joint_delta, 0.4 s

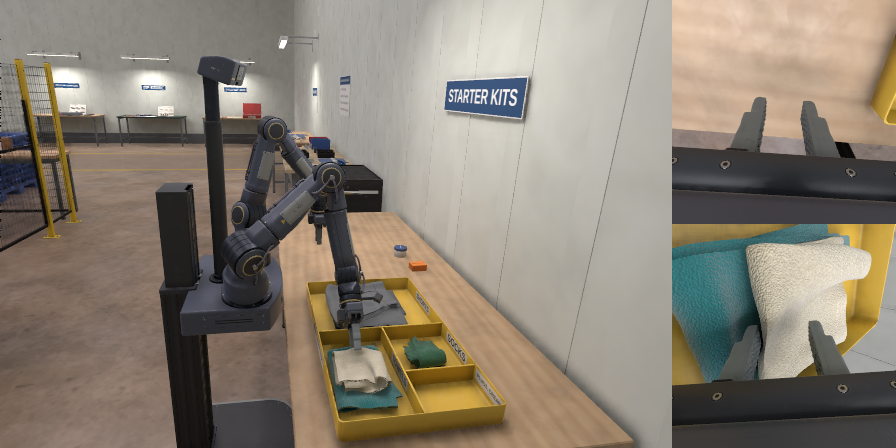R joints -28 58 -38 120 -69 36 71, 376 -350 887, 0 -71 -71, -1 -71 71, 44. L joints -45 23 -65 124 3 39 -19, 343 289 992, 0 0 -100, 1 -100 0, 32. Torso joints 582. Base. Camera 134 -1375 1594, 16 94 -30, 99 -16 2

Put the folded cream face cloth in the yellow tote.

R469459523507546551462500
